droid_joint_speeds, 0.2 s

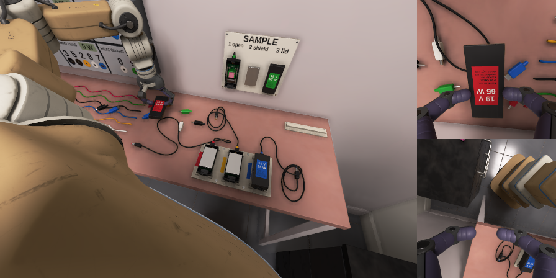R joints 135 36 -112 132 -70 30 55, 291 -234 206, 0 0 -100, -64 77 0, 27, tips 0 -22 130, 0 21 130. L joints 111 81 -116 102 -82 -1 57, 309 531 67, 6 3 -100, -59 80 -1, 43, tips 0 30 130, 0 -29 131. Torso joints 602. Base. Head 42 54. Camera 70 51 525, 43 39 -81, 67 -74 0

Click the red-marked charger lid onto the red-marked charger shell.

[0.00, 0.00, 0.00, 0.00, 0.00, 0.00, 0.00, 0.79, 0.000, 0.000, 0.000, 0.000, 0.000, 0.000, -0.19, -0.37, 0.14, 0.73, 0.07, -0.08, 0.89, 0.78, 0.000, 0.000, 0.000, 0.000, 0.000, 0.000, 0.000, 0.000, 0.000, 0.00, 0.00, 0.00]
